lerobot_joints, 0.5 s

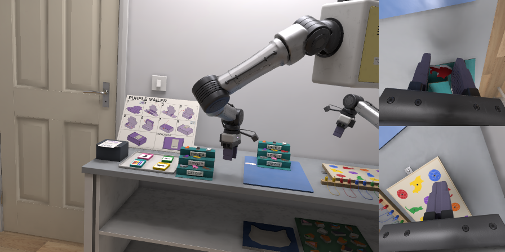R joints -18 15 14 129 29 -100 -30, 307 -327 936, 23 15 -96, 53 -85 -1, 0. L joints 27 53 -68 109 47 -74 88, 353 279 853, -2 -1 -100, -54 84 0, 36. Torso joints 575. Base. Camera -807 1117 1250, 86 -47 -19, -46 -88 7
{"right_j1.pos": -18.1, "right_j2.pos": 14.7, "right_j3.pos": 13.8, "right_j4.pos": 129.4, "right_j5.pos": 28.6, "right_j6.pos": -99.9, "right_j7.pos": -30.2, "right_grip.pos": 0, "left_j1.pos": 27.2, "left_j2.pos": 53.4, "left_j3.pos": -67.9, "left_j4.pos": 109.4, "left_j5.pos": 47.3, "left_j6.pos": -73.6, "left_j7.pos": 87.5, "left_grip.pos": 39, "t1.pos": 575.0, "forward.pos": 0.0, "left.pos": 0.0, "turn_left.pos": 0.0}

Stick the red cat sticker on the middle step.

{"right_j1.pos": -18.1, "right_j2.pos": 14.7, "right_j3.pos": 13.8, "right_j4.pos": 129.5, "right_j5.pos": 28.6, "right_j6.pos": -99.9, "right_j7.pos": -30.2, "right_grip.pos": 1, "left_j1.pos": 36.5, "left_j2.pos": 57.6, "left_j3.pos": -72.8, "left_j4.pos": 101.4, "left_j5.pos": 56.5, "left_j6.pos": -69.3, "left_j7.pos": 33.1, "left_grip.pos": 38, "t1.pos": 574.9, "forward.pos": 0.1, "left.pos": 0.1, "turn_left.pos": 0.0}
